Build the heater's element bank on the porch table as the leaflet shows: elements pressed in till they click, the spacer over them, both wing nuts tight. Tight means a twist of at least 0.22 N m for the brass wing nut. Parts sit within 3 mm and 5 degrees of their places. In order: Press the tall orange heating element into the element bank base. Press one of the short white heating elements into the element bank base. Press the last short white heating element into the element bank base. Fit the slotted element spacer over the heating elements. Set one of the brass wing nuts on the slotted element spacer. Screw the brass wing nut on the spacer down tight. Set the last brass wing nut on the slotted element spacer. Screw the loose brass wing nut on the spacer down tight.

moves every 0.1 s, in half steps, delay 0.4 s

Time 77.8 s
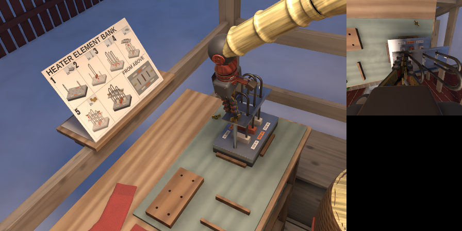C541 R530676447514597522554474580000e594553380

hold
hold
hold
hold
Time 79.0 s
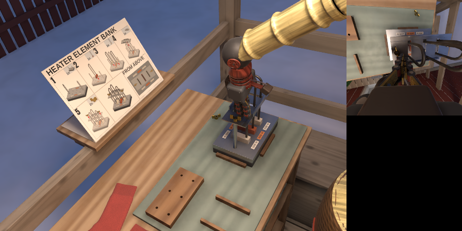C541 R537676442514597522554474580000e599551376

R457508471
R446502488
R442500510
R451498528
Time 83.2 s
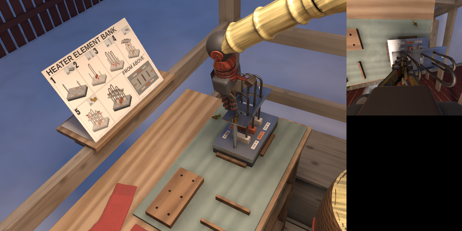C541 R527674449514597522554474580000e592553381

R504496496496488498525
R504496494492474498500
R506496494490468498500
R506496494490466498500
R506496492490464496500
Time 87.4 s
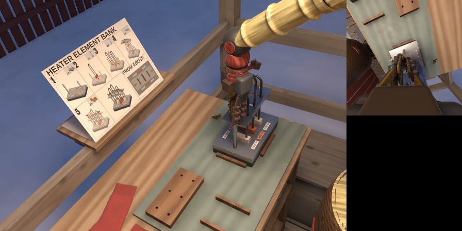C541 R530679442500600500438500579013e596552384

R502496496500606500500
R502496496498606500500
R502496496498608500500
R502496496498608500500
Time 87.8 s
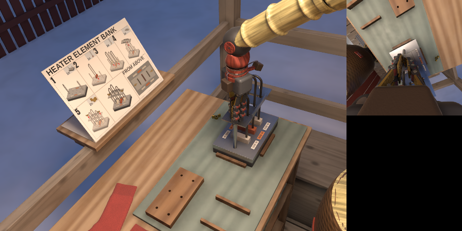C541 R530679443500600500464500593013e596552383

R502496496498608502500
R500496496498600502500
R500496496498566502500
hold
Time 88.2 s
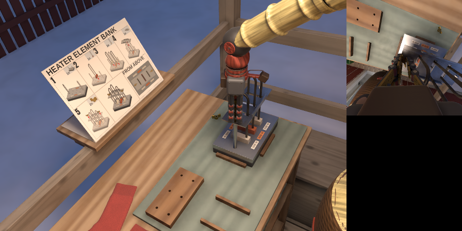C541 R530679443500600500539499592013e596552383

R500496496500508500500
hold
hold
R502496498498502500514
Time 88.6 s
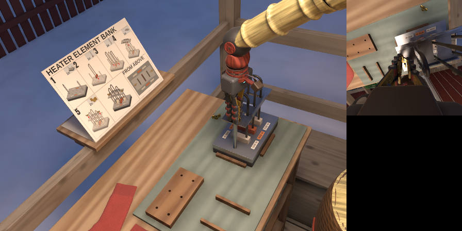C541 R530679443500600500576500564013e596552383

hold
hold
hold
hold
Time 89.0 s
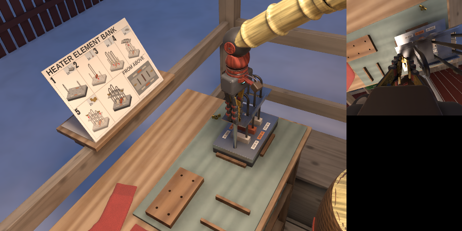C541 R530679443500600500577500564013e596552384

R502498500
hold
hold
hold
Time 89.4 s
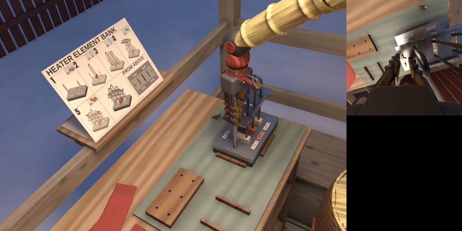C541 R530679442500600500577500563027e595552384

R500472498502500502500
R492450502502498504500
R462450513506492510500
R435474526512482514500
R418502549514474514500
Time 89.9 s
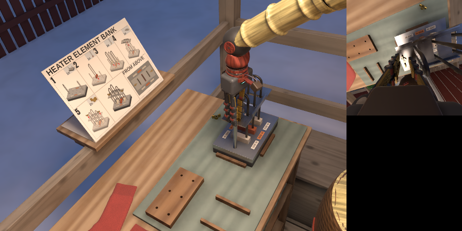C541 R530678442500600500577500563027e596551383

R422520565514468512500
R443538580510464508500
R465546587508464504500
R485554591506464500500
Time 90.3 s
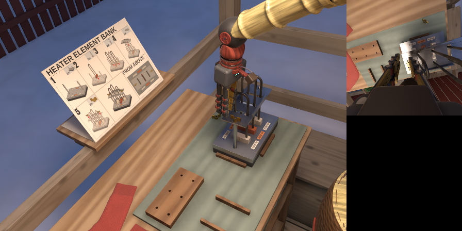C541 R518672448492599507570501572027e594552384

R499558590504464496500
R511562588502466492500
R517562585500468490500
R525562581498470488500
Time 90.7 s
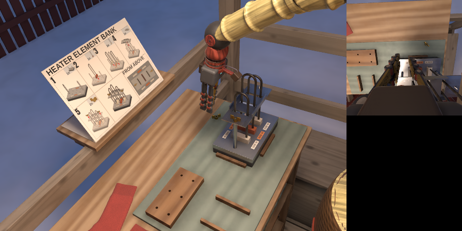C541 R509682466488599508549499587027e584560397

R529560577498472488500
R528552565498476490500
R524540553498480492500
R517526535498486494500
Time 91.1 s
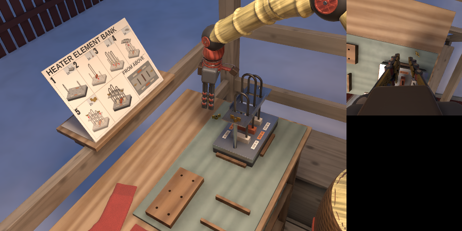C541 R511695484493600504527498596027e576571412

R513518520498492496500
R506506508
hold
hold
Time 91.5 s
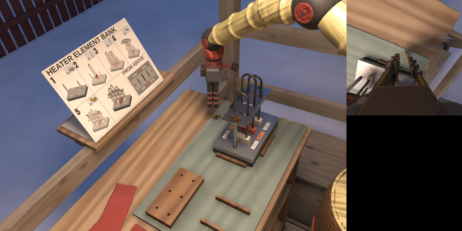C541 R516704496499600500513500599027e573581423

hold
hold
hold
hold
